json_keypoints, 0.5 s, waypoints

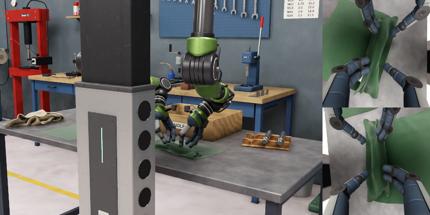R 234 -44 48, -6 44 -90, 98 -14 -14, 30, tips 0 -24 146, 12 23 147, -12 23 147. L 243 50 46, -6 -42 -90, -99 -5 9, 29, tips 0 24 146, 12 -23 147, -12 -20 146. Base. Camera -1058 -889 458, 79 59 -17, 60 -80 0
{"right": {"points": [241.4, -96.7, 155.3, 209.7, -40.8, 50.9, 258.6, -47.9, 44.2], "thumb": [0.0, -24.2, 145.8], "index": [11.5, 22.8, 146.7], "middle": [-11.5, 22.8, 146.5]}, "left": {"points": [250.4, 101.3, 154.7, 218.6, 49.3, 48.5, 267.3, 51.7, 44.0], "thumb": [0.0, 24.4, 145.8], "index": [11.5, -22.8, 146.9], "middle": [-11.5, -20.4, 146.0]}, "base": [0.0, 0.0, 0.000]}

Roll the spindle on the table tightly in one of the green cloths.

{"right": {"points": [243.7, -96.8, 144.6, 211.8, -41.0, 40.2, 261.2, -48.2, 33.5], "thumb": [0.0, -24.3, 145.8], "index": [11.5, 23.4, 146.6], "middle": [-11.5, 23.5, 146.5]}, "left": {"points": [262.3, 100.1, 145.1, 229.2, 48.0, 39.0, 280.4, 50.6, 34.2], "thumb": [0.0, 24.5, 145.8], "index": [11.5, -22.9, 146.8], "middle": [-11.5, -26.5, 147.0]}, "base": [0.1, -0.1, 0.000]}
